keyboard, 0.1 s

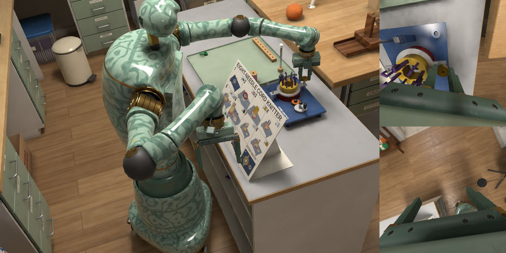R -24 958 860, 4 91 -41, -99 -1 -14, 110. L 376 1130 1476, 0 100 0, 100 0 -3, 26. Base. Camera 1241, -8 68 73, 99 12 0

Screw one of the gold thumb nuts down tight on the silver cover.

L> a1 x9
